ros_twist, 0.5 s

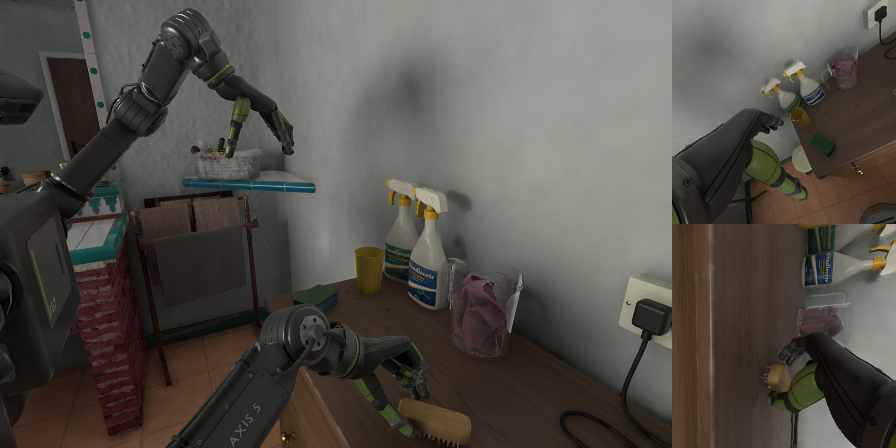R 553 -385 31, 42 -52 -74, 78 63 0, 51, tips 15 14 125, 23 80 125, 6 80 125, -10 40 66, -21 39 59. L 464 -13 369, 0 0 -100, -100 0 0, 96, tips 15 12 123, 21 -106 124, 4 -106 125, -13 -107 122, -28 -104 102. Camera 282 -696 427, 43 86 -29, 89 -45 -2

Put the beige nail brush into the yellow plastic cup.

right_twist: {linear: {x: 0.000, y: 0.000, z: 0.000}, angular: {x: 0.00, y: 0.00, z: 0.00}}
right_gripper: {position: 0.039}
right_thumb: {thumb_x: 0.001, thumb_y: 0.011, thumb_z: 0.000}
right_index: {index_x: 0.000, index_y: -0.009, index_z: 0.000}
right_middle: {middle_x: 0.000, middle_y: -0.011, middle_z: 0.000}
right_ring: {ring_x: 0.000, ring_y: 0.000, ring_z: 0.000}
right_little: {little_x: 0.000, little_y: 0.000, little_z: 0.000}
left_twist: {linear: {x: 0.000, y: 0.000, z: 0.000}, angular: {x: 0.00, y: 0.00, z: 0.00}}
left_gripper: {position: 0.096}
left_thumb: {thumb_x: 0.000, thumb_y: 0.000, thumb_z: 0.000}
left_index: {index_x: 0.000, index_y: 0.000, index_z: 0.000}
left_middle: {middle_x: 0.000, middle_y: 0.000, middle_z: 0.000}
left_ring: {ring_x: 0.000, ring_y: 0.000, ring_z: 0.000}
left_little: {little_x: 0.000, little_y: 0.000, little_z: 0.000}
